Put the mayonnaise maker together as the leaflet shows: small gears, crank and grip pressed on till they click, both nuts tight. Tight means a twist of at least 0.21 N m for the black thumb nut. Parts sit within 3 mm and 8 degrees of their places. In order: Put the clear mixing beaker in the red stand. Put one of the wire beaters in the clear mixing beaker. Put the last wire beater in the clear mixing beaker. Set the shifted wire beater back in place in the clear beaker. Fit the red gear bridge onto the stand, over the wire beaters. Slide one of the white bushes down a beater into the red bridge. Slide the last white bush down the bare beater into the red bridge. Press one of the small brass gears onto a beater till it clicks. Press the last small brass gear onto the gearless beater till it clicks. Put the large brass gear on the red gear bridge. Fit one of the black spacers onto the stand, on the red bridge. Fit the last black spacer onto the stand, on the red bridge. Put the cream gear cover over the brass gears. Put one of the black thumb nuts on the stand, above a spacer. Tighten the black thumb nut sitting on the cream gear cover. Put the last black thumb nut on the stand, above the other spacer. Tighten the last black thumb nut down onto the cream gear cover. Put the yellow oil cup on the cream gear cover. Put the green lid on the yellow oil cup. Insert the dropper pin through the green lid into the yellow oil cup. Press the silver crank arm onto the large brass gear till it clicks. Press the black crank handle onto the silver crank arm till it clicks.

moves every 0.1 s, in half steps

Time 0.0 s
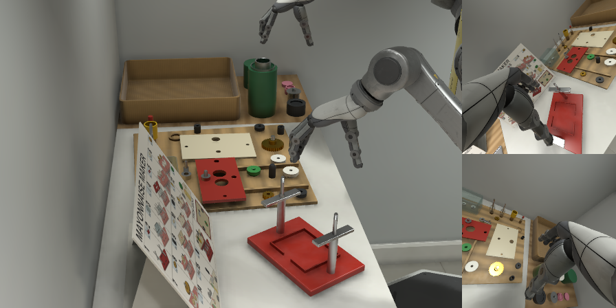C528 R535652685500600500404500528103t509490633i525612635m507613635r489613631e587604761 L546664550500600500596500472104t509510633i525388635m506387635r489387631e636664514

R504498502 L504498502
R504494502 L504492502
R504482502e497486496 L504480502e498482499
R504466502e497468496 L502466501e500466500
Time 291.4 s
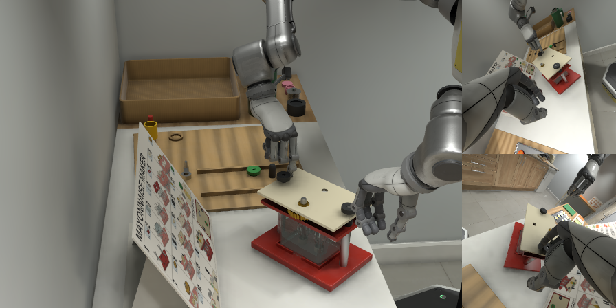C528 R526685579501600500544500410047t511505633i519590636m507547580r489544571e535605680 L564666490500600500560500420014t516465634i525434635m506434635r489434631e660633484

R497496467i498509499
R492496464i497509499e503508456
R492498476i497504499
R499500493i499500500
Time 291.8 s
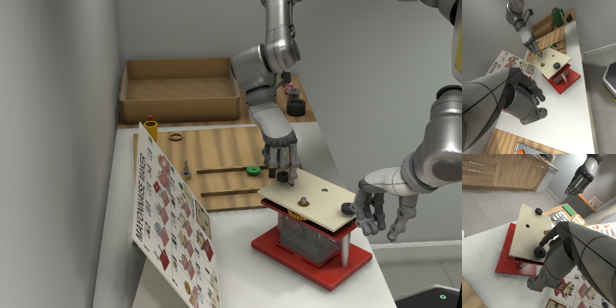C528 R525685572501600501544500410052t511505633i517599635m507547580r489544571e535606673 L564666490500600500560500420014t516465634i525434635m506434635r489434631e660633484

Ri500498500
Ri500497500
hold
hold
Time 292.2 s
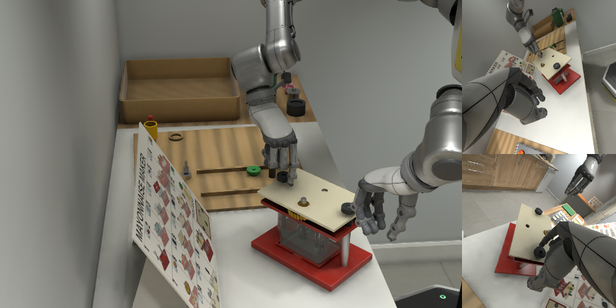C528 R525685573501600500544500410050t511505633i516597635m507547580r489544571e535606673 L564665491500600500560500420014t516465634i525434635m506434635r489434631e660633484

R485498508499500502500
R468498517
R467498524
R475500525
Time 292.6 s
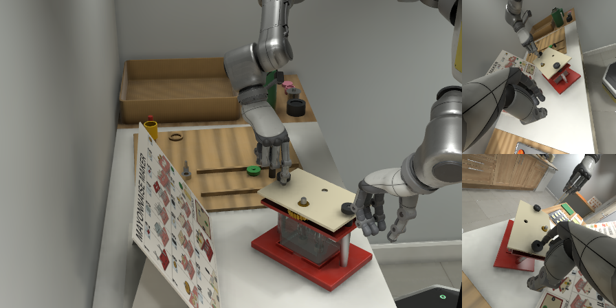C528 R521685574500600500544500410053t511505633i516601635m507547580r489544571e535607675 L564666490500600500560500420014t516465634i525434635m506434635r489434631e660633484

R485498528i500493501
R496500534i501491502
R508500536i503489502
R523500534i505490502
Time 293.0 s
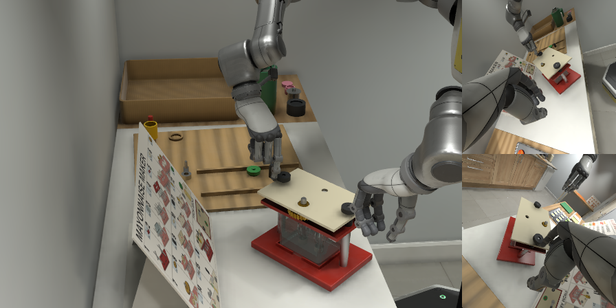C528 R517685579500600499543500409051t511505633i513597635m507547580r489544571e535607680 L563666490500600500560500420014t516465634i525434635m506434635r489434631e660633484

R535500523i505494501e501490512
R537498506
R530498491i500502500
R523500483i499504499
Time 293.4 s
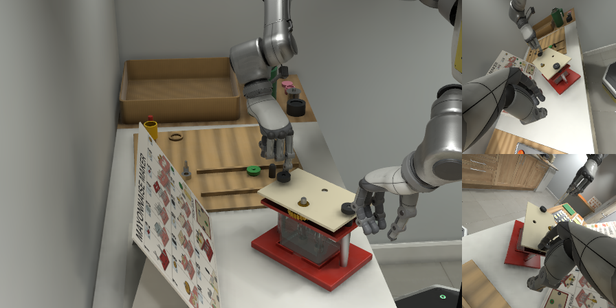C528 R524685581500600500543500410047t511505633i518589636m507547580r489544571e535605682 L564665490500600500560500420014t516465634i525434635m506434635r489434631e660633484

R512500477i499508499
R504500475i498511499
R493498474i497512499
R481498476i497512499
